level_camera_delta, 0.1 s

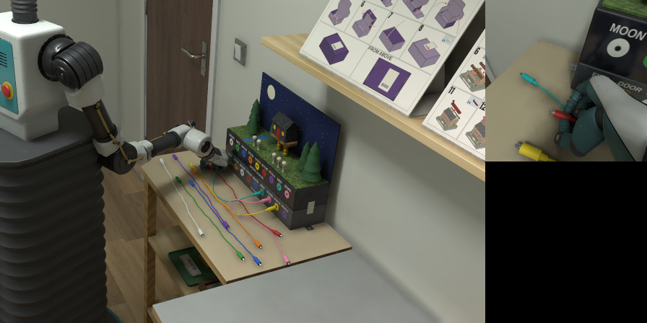R -29 1069 1929, -21 90 39, 88 -1 48, 4, tips 18 30 106, 19 55 108, 6 43 74, -10 40 66, -21 40 59. Base. Camera 1067, 4 47 88, 100 -8 0

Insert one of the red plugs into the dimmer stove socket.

R499502499500500500498t500500500i501495500m500501500r500500499l500500500 B500500500
